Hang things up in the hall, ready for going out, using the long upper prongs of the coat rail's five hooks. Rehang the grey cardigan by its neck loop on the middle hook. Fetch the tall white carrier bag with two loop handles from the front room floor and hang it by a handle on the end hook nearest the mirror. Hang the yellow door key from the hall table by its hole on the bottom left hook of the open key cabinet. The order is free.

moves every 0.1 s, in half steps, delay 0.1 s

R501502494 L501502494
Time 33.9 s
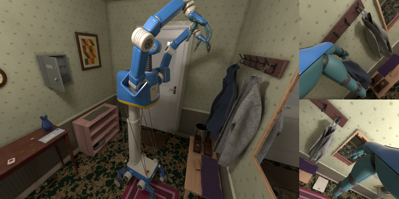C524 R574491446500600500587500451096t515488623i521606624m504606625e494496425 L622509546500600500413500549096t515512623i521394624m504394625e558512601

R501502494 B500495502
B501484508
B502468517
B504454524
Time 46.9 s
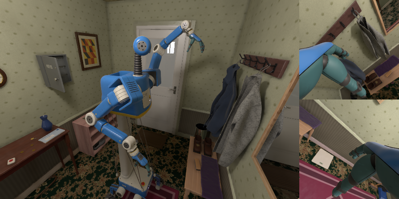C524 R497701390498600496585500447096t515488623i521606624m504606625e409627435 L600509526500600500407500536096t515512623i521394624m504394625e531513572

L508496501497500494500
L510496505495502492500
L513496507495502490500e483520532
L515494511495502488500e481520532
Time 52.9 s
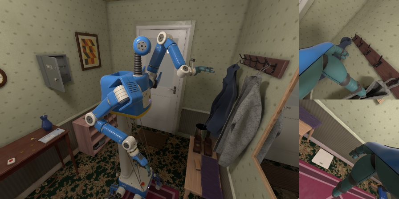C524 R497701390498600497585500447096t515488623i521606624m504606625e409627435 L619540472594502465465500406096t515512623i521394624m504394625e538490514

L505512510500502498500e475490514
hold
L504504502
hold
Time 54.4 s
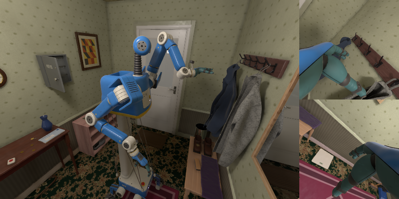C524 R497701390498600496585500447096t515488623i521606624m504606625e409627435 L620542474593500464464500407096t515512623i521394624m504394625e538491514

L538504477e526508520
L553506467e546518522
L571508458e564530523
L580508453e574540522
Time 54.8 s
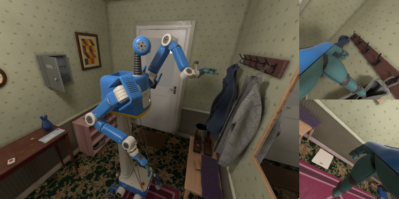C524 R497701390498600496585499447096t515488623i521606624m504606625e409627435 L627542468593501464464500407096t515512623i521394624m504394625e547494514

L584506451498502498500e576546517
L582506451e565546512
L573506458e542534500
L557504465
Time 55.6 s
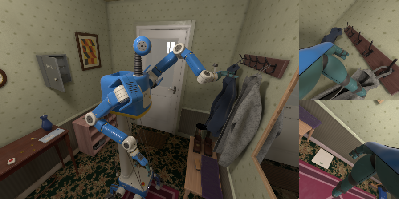C524 R497701390498600496585500447096t515488623i521606624m504606625e409627435 L651543454593499464464500407096t515512623i521394624m504394625e571511510

hold
hold
L516502497
L527502490
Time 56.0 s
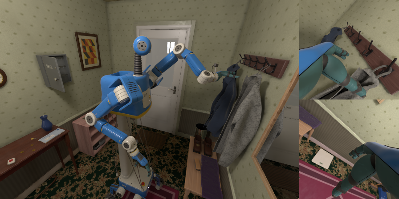C524 R497701390498600496585500447096t515488623i521606624m504606625e409627435 L651543453593499464464500407096t515512623i521394624m504394625e571512510

L547504482
L562506477
L576508471
L580508469t500495501i500505501m500506500
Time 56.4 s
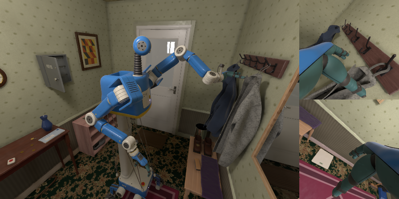C524 R497701390498600496585500447096t515488623i521606624m504606625e409627435 L660543450593499464464500407096t515512623i521394624m504394625e574516506

L576506471500502502500i500506501m500501500
L564504476t500487503i500509502m500506500
L551502484t500494500i500505500m500505500
L537502487t500496500i500504500
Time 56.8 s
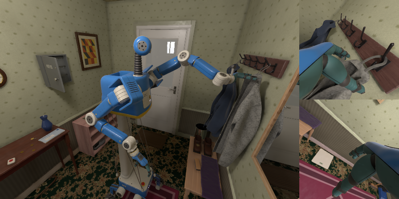C524 R498701390498600497585500447096t515488623i521606624m504606625e409627435 L674544444593500463463499407088t515503625i521402626m504399625e578524500

L527502490i500502499m500505500
L519504492t500496500i500503500m500503500
Lt500485501i500509501m500506500
Lt500497500i500502500m500501500
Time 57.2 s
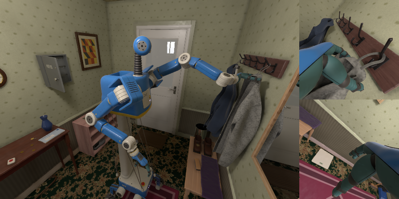C524 R497701390498600497585500447096t515488623i521606624m504606625e409627435 L678544443593500463463499407079t515499625i521407626m504404625e580529496

Lt500504499i500497499m500501500
Lt500508499i500495499m500499500
Lt500498499i500504500m500505500
hold
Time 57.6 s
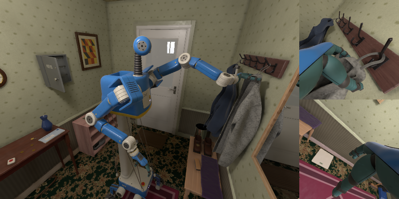C524 R497701390498600497585500447096t515488623i521606624m504606625e409627435 L678544443593500463463499407079t515500624i521406625m504406625e580529496

Lt500495500m500505500
Lt500494500i500505500m500505500
Lt500494500m500505500
Li500502500m500501500
Lt500484500i500509500m500504500
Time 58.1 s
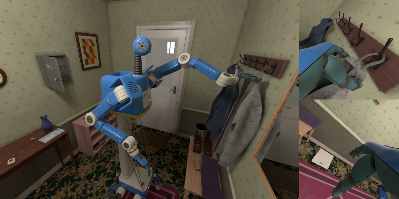C524 R497701390498600496585500447096t515488623i521606624m504606625e409627435 L678544443593500463463499407067t516494624i521413625m504412625e580529496

L508504497t501474498i500516499m500508499
Lt501471497i499518499m500510499
Lt502471496i499520498m500512498
hold
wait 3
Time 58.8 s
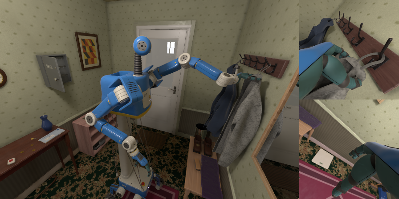C524 R497701390498600497585500447096t515488623i521606624m504606625e409627435 L678544443593500463463500407064t515492625i521413625m504412625e580529496

hold
L510504499
hold
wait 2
L504500500502500502500
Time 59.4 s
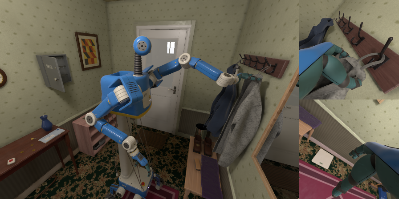C524 R497701390498600497585500447096t515488623i521606624m504606625e409627435 L679544443593500463463500407064t515492625i521413625m504412625e580529496

L500496500503500506500
L496492502505500512500
L492486503507500515500
L488478505508498517500
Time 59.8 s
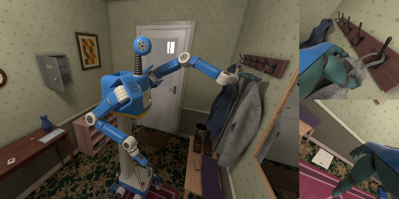C524 R498701390498600497585500447096t515488623i521606624m504606625e409627435 L678543443593507463463500407064t515492625i520413625m504412625e580527497

L484472505508498519500
L482464506505500516500
L481460508505500512500
L481456510
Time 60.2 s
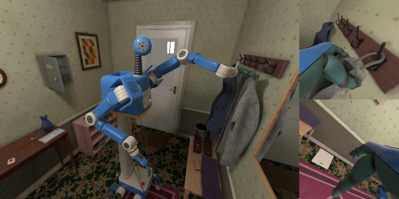C524 R498701390498600497585500447096t515488623i521606624m504606625e409627435 L674538444591519464463500407064t514492624i520413625m504412625e577522500

L479454510e465446533
L471454513
L461458515
L452468522
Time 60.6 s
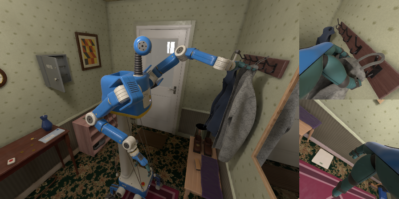C524 R498701390498600497585500447096t515488623i521606624m504606625e409627435 L668529447591521464464501407064t514492624i520413625m504412625e573515504

L446478527
L455488538
L470496549
L493500563
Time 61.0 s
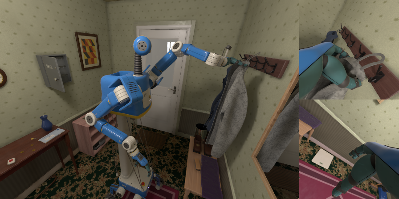C524 R497701390498600497585500447096t515488623i521606624m504606625e409627435 L657524454591520464464501407064t514492624i520413625m504412625e568508513

L514502571
L529502582e494502595
L536500585
L538500587
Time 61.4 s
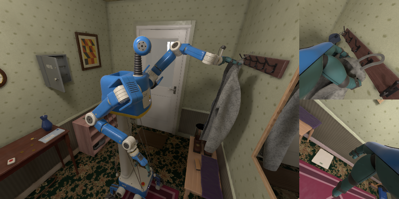C524 R497701390498600497585500447096t515488623i521606624m504606625e409627435 L659524469591521465464500407064t514492624i520413625m504412625e567507527

L538500587e490510591
L536502585e492520593
L535500583
L537500583
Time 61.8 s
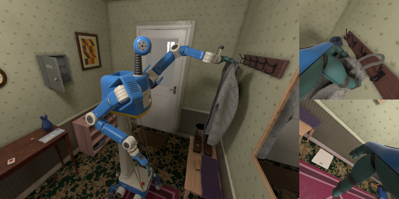C524 R497701390498600496585500447096t515488623i521606624m504606625e409627435 L666524487591521465464500407064t514492624i520413625m504412625e569512542

L537498583t505472496
L535500581
L535500579e481532576
L538500571
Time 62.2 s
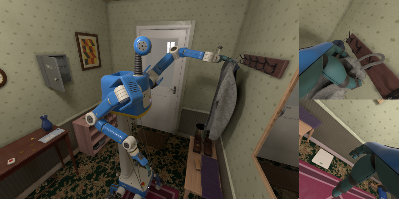C524 R498701390498600496585500447096t515488623i521606624m504606625e409627435 L673524505591521464464500407064t515492624i520413625m504412625e568517554

L539500557
L537498535
L533498515
L526498500
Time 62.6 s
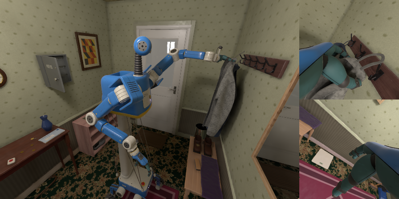C524 R498701391498600496585500447096t515488623i521606624m504606625e409627435 L681524517591521464464500407064t515492624i520413625m504412625e568522559

L517498490
L509498489
hold
hold
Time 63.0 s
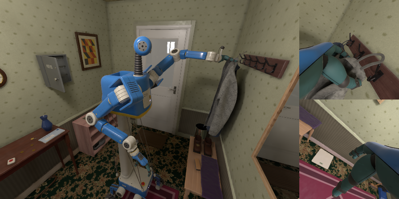C524 R498701390498600496585500447096t515488623i521606624m504606625e409627435 L684524516591521464464500407064t515492624i520413625m504412625e570522557

hold
L506500495
L513500493
L521500488
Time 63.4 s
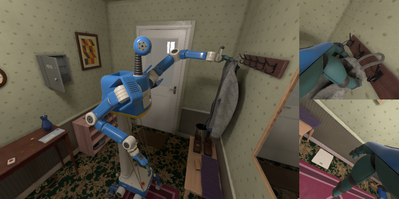C524 R498701391498600496585500447096t515488623i521606624m504606625e409627435 L684524516591521465464500407064t515492624i520413625m504412625e570522557

L529500483
L534504481498500500500
L538510481
L536516481
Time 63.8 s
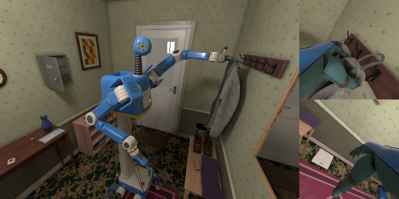C524 R498701391498600496585500447096t515488623i521606624m504606625e409627435 L690525514591521464464499407064t515492624i520413625m504412625e573523553

L531522483
L525526488e496496504
L523530490
L519532490
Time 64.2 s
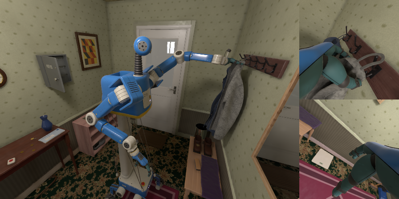C524 R498701391498600496585500447096t515488623i521606624m504606625e409627435 L696530511591521464464499407064t515492624i520413625m504412625e577525547

L517532490
L515530491
L515530491500500498500
L515526491497500494500
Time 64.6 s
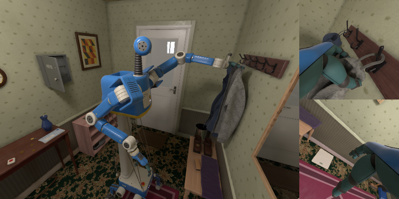C524 R498701391498600496585500447096t515488623i521606624m504606625e409627435 L699537510591520464464499407064t515492624i520413625m504412625e580527545

L515522491497500490500
L517520490495500486500
L517518490492500483500
L517514490492500481500
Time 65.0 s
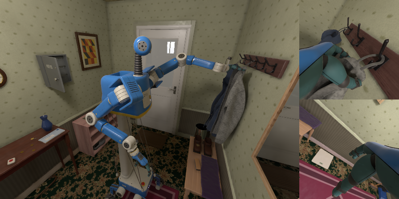C524 R498701391498600496585500447096t515488623i521606624m504606625e409627435 L702541509592512464464499407064t515492624i520413625m504412625e583531543

L515512493494500482500
L513510493495500488500
L510508495497500492500
hold
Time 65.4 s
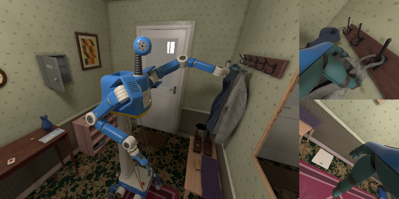C524 R498701391498600496585500447096t515488623i521606624m504606625e409627435 L704543508593501463463499407064t515492624i521413625m504412625e585535542

hold
hold
hold
hold
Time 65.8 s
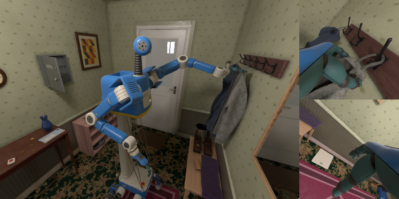C524 R498701391498600496585500447096t515488623i521606624m504606625e409627435 L704543508593500463463500407064t516492624i520413625m504412625e585535542

Lt502471496m500511499
L503498494
L501496494
hold
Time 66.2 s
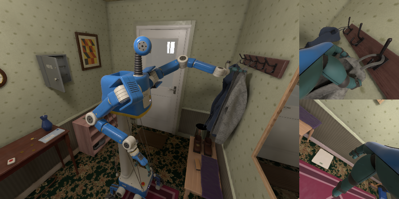C524 R498701391498600496585500447096t515488623i521606624m504606625e409627435 L704543508593500463463500407064t515492624i520413625m503412625e585535542

hold
hold
L504500496t502483499i500512500m500507500
Lt500497500i500502500m500501500
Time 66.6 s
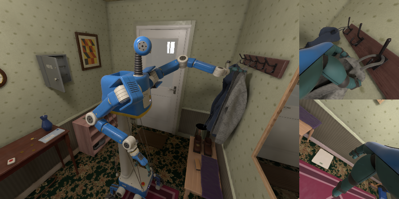C524 R498701391498600496585500447096t515488623i521606624m504606625e409627435 L703543508593500463463500407064t514492624i520413625m503412625e585535542

Lt500502500i500498500m500498500
Lt501503500i500496500m500496500
Lt501508500i500492500m500492500
Lt502514500i501488500m501489500
Lt501510500i501492500m501493500
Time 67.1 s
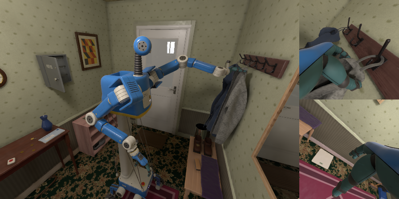C524 R497701391498600496585500447096t515488623i521606624m504606625e409627435 L703543508593500463463500407074t514496624i520408625m503407625e585535542

Li501497500m501498500
hold
hold
hold
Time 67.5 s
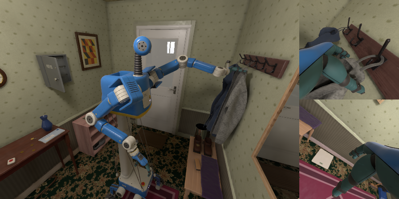C524 R497701390498600496585500447096t515488623i521606624m504606625e409627435 L703543508593500463463500407091t515506625i521400625m504401625e585535542

hold
hold
hold
L504504498
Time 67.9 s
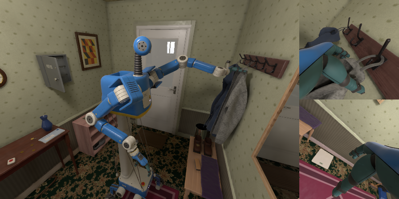C524 R497701390498600496585500447096t515488623i521606624m504606625e409627435 L703543508593500463463500407091t515506625i521400625m504401626e585535542

L498504500
L486502505
L469500513
L452500520e454468572
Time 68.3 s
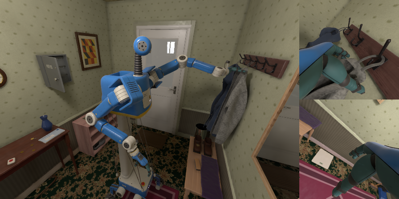C524 R498701390498600496585500447096t515488623i521606624m504606625e409627435 L701543508593500463463500407091t515506625i521400625m504401626e584535544

L434500528e443468585
L420502531e436476594
L414504532e432486598
L418504531
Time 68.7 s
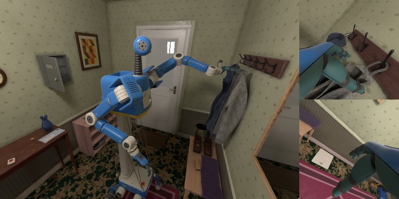C524 R497701390498600496585500447096t515488623i521606624m504606625e409627435 L688543514593500463463500407091t515506625i521400625m504401626e577530556

L430502526
L446504521
L463504511
L480502506
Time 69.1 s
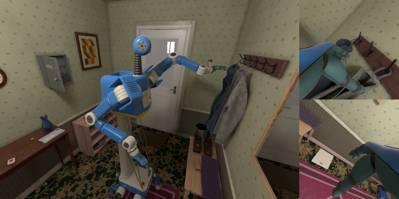C524 R497701391498600496585500447096t515488623i521606624m504606625e409627435 L672543520593500463463500407091t515506625i521400625m504401626e568531569

L494502499
hold
hold
hold
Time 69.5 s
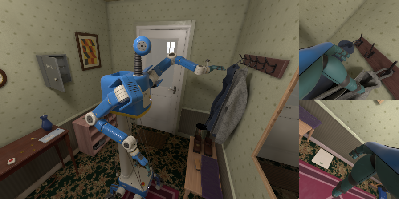C524 R497701391498600496585500447096t515488623i521606624m504606625e409627435 L668543521593500463463500407091t515506625i521400625m504401626e566531572

hold
hold
L506504497
L506504497
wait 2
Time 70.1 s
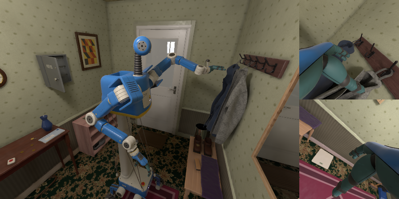C524 R497701391498600496585500447096t515488623i521606624m504606625e409627435 L669543522593500463463500407091t515506625i521400625m504401626e566531572

hold
L503508494498500502500
L505520486499502506500
L508534475497506510500
L507548465495510514500
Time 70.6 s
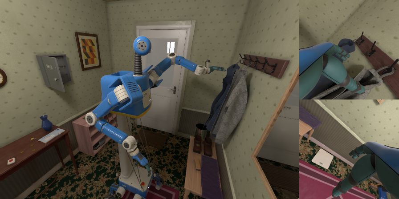C524 R497701391498600496585500447096t515488623i521606624m504606625e409627435 L669546520593502462462498407091t515506625i521400625m504401626e566532572

L506564455492512519500
L503582448490514523500
L499596438488516529500
L492612430485520533500e507522507
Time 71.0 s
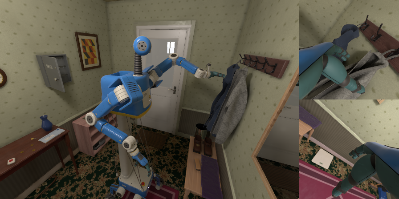C524 R497701391498600496585500447096t515488623i521606624m504606625e409627435 L669560511588512454455486412091t515506625i521400625m504401626e569533569

L481626423481520538500e511528507
L469640416478520544500e514532505
L454648410474522550500e516532501
L440654407471520555500e518538500
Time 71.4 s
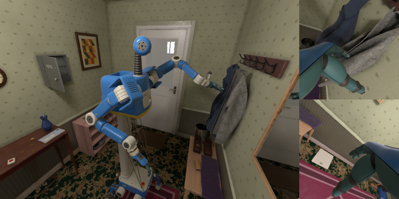C524 R497701391498600496585500447096t515488623i521606624m504606625e409627435 L663587494574528439451460422091t515506625i521400625m504401626e575538565

L421656404469518559500e520546500
L401654402465516563500e520552500
L383648402462514566500e518558500
L365640399456510572500e516568503
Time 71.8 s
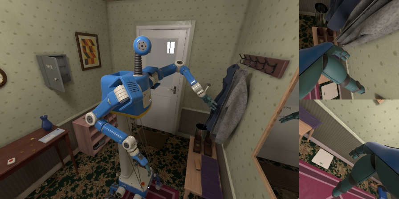C524 R497701390498600496585500447096t515488623i521606624m504606625e409627435 L643619474551537423468425442091t515506625i521400625m504401626e583549561

L353620402454504576500e514576501
L343602403453500580500e510582503
L340580410451496583500e505592506
L344556415451490585500e495598510
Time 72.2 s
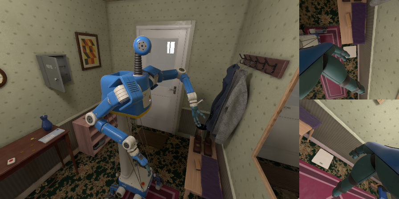C524 R497701390498600496585500447096t515488623i521606624m504606625e409627435 L611642453531531410515405472091t515506625i521400625m504401626e588566558

L355532422451482587500e487602511
L369510429453476588500e477606516
L388494437453472588500e466612519
L409480446456468590500e456610522
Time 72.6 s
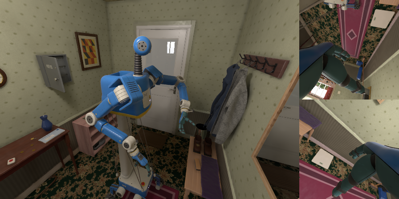C524 R497701390498600496585500447096t515488623i521606624m504606625e409627435 L581647437530517406570429509091t515506625i521400625m504401626e587587558

L434472458458464590500e450600522
L455470468459462588500e442594521
L476472478463458588500e436586522
L495474488467456585500e429578520
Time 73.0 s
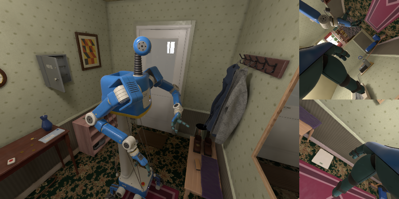C524 R497701390498600496585500447096t515488623i521606624m504606625e409627435 L568640429545513412589491545091t515506625i521400625m504401626e576611560

L508480499469454583500e426572521
L521494510473454581500e420564523
L530508521479454576500e416558523
L535518529480456572500e408554524
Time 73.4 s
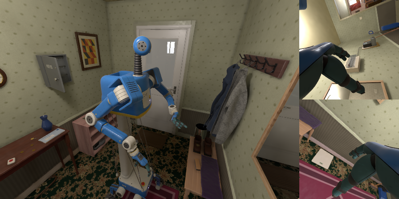C524 R497701390498600496585500447096t515488623i521606624m504606625e409627435 L570636430560529426558548566091t515506625i521400625m504401626e561627562

L533528535484456570500e406550522
L530534540486458565500e403542520
L526542542489462559500e405534518
L522542542491466553500e407528518
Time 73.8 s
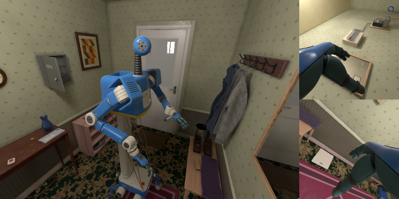C524 R497701390498600496585500447096t515488623i521606624m504606625e409627435 L576642439561552440505572569091t515506625i521400625m504401626e545637565

L518542541492468547500e411524516
L511542539494470543500e417518513
L507540536495474537500e423512513
L505534532497480530500e431508512
